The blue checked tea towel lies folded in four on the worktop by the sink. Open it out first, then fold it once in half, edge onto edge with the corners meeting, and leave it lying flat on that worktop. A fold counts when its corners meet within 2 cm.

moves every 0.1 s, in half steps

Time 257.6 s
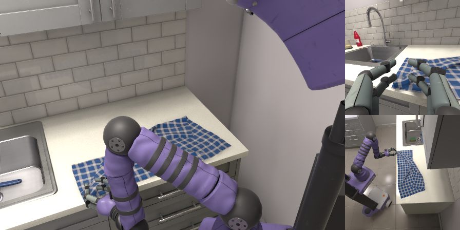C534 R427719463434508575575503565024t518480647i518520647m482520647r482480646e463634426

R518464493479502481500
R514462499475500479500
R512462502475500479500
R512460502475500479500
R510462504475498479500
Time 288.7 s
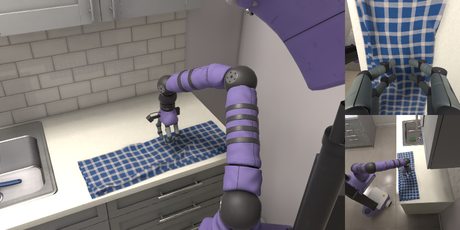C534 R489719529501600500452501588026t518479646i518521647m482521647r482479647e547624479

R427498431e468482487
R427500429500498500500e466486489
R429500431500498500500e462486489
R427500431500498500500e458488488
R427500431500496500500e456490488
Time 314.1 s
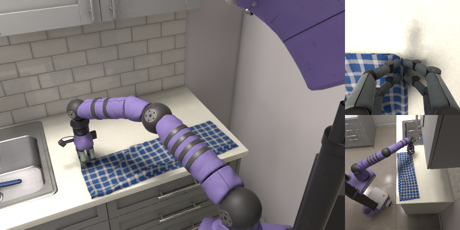C534 R410732510500600500454500589001t518490645i518507644m482508644r482492644e483655474

R502488498t500511496i500484493m500484493r500516493
R502494500t500510496m500485493
hold
Rt500510495i500485493r500515493
Rm500484493
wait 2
R498484502
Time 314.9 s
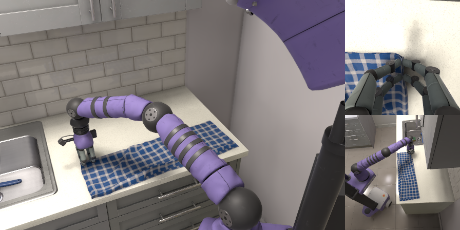C534 R410730510500600500454500589000t519491645i518507644m482508645r482492645e484653474

R494470504
R492464504
R494468504
R498480504
R500492500
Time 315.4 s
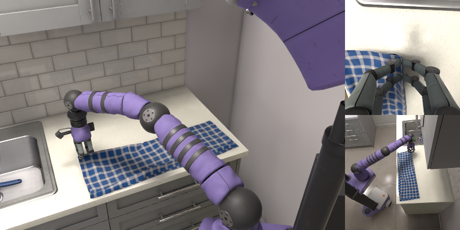C534 R409723511500600500454500589000t519491645i518507644m482508645r482492645e482653472

hold
hold
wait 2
R496492506500502502500
R492484512
R489478516
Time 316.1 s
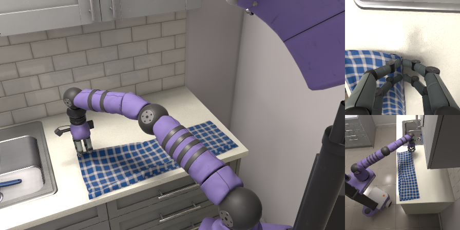C534 R407721512499600500454500589000t519491645i518507644m482508645r482492645e481654471

R487476518
R487478517502500502500
R490482512504500504500
R496488506
hold
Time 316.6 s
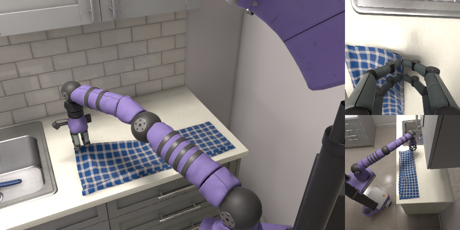C534 R405716516497600502455497589000t519491645i518507644m482508645r482492645e475659468

hold
R500500500
hold
hold
R498512502
R494526504
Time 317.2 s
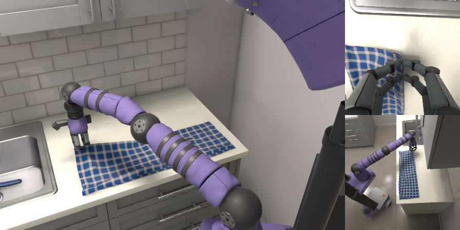C534 R405718516497600502455497589000t519491645i518507644m482508645r482492645e475660468

R492538504
R492542504502500502500
R494542506
R496540506
R494532504
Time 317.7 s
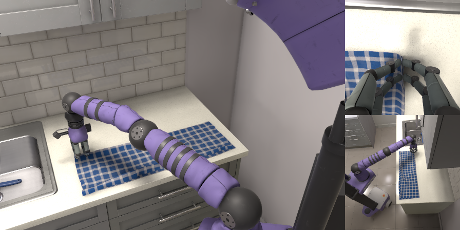C534 R403729517497600503454496589000t519491645i518507644m482508645r482492645e473667468

R496522504500500502500m500485493
R500510502t500506497i500491496m500490495r500510495
Rt500498500i500501500m500501500r500499500
R500498500t500493501i500509502m500508501r500492501
Rt500492502i500511503m500510502r500491502
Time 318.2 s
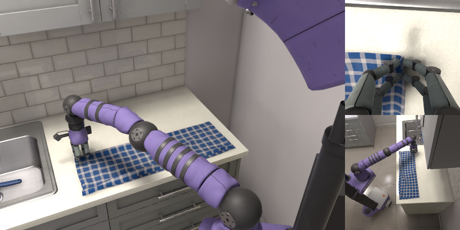C534 R402731518496600503455496589008t519487646i518511645m482511645r482488645e473668468

Ri500509502r500492502
Ri500504501m500504501
hold
hold
R500476500502500500500t500495500i500505500m500505500r500495500
R502450496t500490500i500511500m500511500r500489500
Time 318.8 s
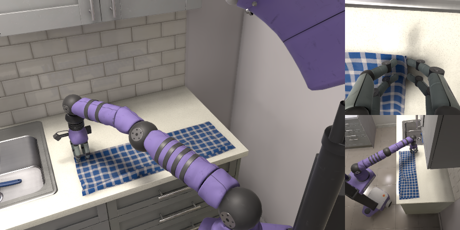C534 R402730518496600503455495589020t519482647i518518647m482518647r482482647e473667468

R507434474498500496500t500490500
R512434454494500492500
R518448439496502494500e538420511
R522466433e555412516
R523472429e552416506
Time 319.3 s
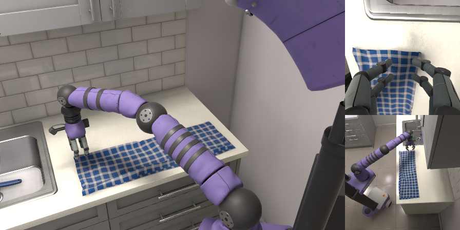C534 R406715505500600501455499589040t519472647i518528647m482528647r482472647e481648469

R525472417498500498500e546420494
R529472407498502498500e544422486
R530476403e541428478
R528482401e535436473
R528486401498502500500e529444471
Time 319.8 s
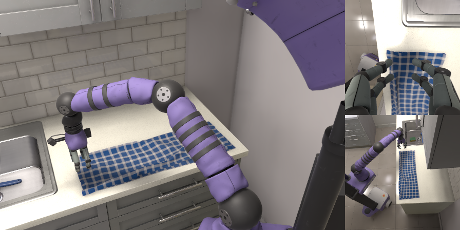C534 R413708480500600501456499590040t519472647i518528647m482528647r482472647e493627464

R528490399e525448469
R526492399e521454465
R526490401500502500500e517458463
R525490405
R523492413
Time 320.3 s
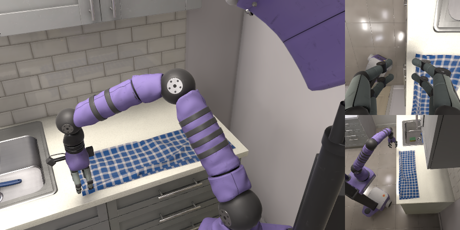C534 R421706453500600501458499591040t519472647i518528647m482528647r482472647e499614454

R519494429498502498500
R514496451
R507498478
hold
R500500500
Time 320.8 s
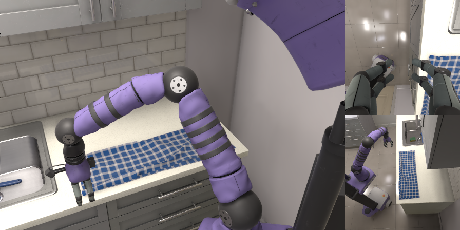C534 R424705441500600501459500591040t519472647i518528647m482528647r482472647e500610449

hold
hold
hold
hold
hold
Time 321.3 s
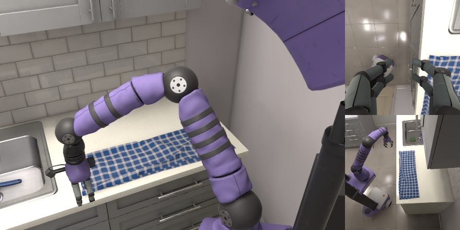C534 R424705441500600500459500591040t519472647i518528647m482528647r482472647e500610449

hold
hold
hold
hold
hold
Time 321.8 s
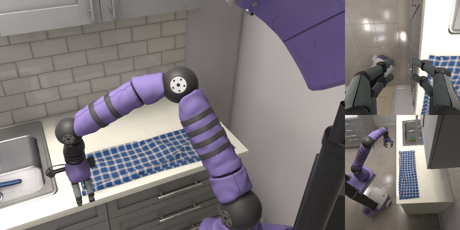C534 R424705441500600500459500591040t519472647i518528647m482528647r482472647e500610449

done
